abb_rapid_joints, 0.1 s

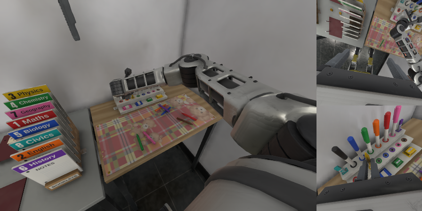R joints 87 27 -108 74 -144 73 -78, 660 -252 93, 66 -47 -59, -58 -81 0, 10. L joints 131 1 -96 55 -53 109 -122, 433 -11 420, 0 0 -100, 0 -100 0, 110. Torso joints 338. Base. Head -36 40. Camera 109 -49 460, 62 -45 -64, -58 -81 0
T_ROB_R: MoveAbsJ [87.1,26.9,-108.2,74.2,-144.3,72.9,-77.9], vmax, fine, tool0;
T_ROB_R: g_MoveTo 9.7;
T_ROB_L: MoveAbsJ [131.0,1.1,-96.2,54.9,-52.5,108.7,-122.1], vmax, fine, tool0;
T_ROB_L: g_MoveTo 110.0;
Set_torso [338.0];
Set_base [0.0,0.0,0.0];
Set_head [-35.6,40.0];

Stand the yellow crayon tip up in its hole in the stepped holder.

T_ROB_R: MoveAbsJ [86.9,26.8,-108.2,74.0,-144.4,72.8,-77.8], vmax, fine, tool0;
T_ROB_R: g_MoveTo 7.0;
Set_base [-0.2,0.0,0.0];
Set_head [-35.6,39.9];
